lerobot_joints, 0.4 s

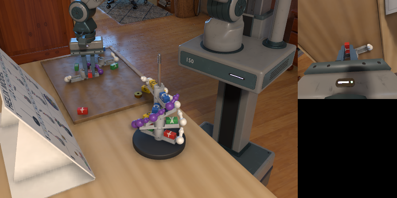R joints 5 45 -39 104 39 45 -115, 484 -284 59, 0 0 -100, 77 -64 0, 14. Torso joints 489. Camera 1116 574 598, -63 -57 -54, -67 75 -1
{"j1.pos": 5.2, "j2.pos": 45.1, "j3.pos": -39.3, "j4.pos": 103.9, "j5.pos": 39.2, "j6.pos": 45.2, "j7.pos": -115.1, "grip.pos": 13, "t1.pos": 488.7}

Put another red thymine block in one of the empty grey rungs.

{"j1.pos": 5.0, "j2.pos": 45.5, "j3.pos": -50.3, "j4.pos": 104.9, "j5.pos": 44.2, "j6.pos": 51.6, "j7.pos": -87.6, "grip.pos": 0, "t1.pos": 488.9}
